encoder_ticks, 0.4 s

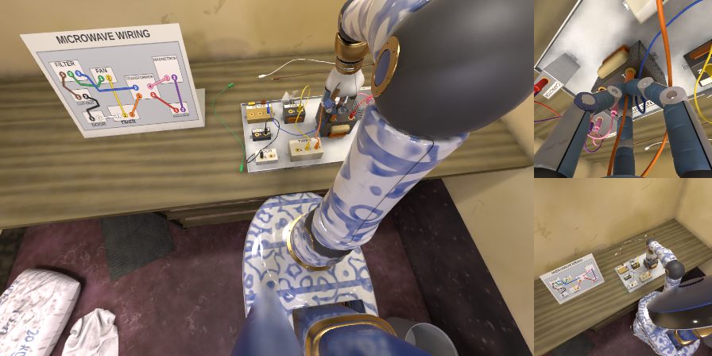R joints -12 4 -26 115 -9 59 -29, 408 -122 977, 0 -17 -99, 94 34 -6, 0, tips 0 -3 148, 11 5 145, -5 7 149. Torso joints 454. Base. Head -7 66. Camera -1 144 1455, 41 -5 -91, -12 -99 0
1908,2091,1749,3360,1945,2724,1713,0,0,-3,148,11,5,145,-5,7,149,454,0,0,2048,1969,2797

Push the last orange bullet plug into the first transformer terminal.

1908,2095,1750,3364,1946,2717,1714,0,0,6,143,5,3,143,7,-5,141,454,0,0,2048,1969,2797
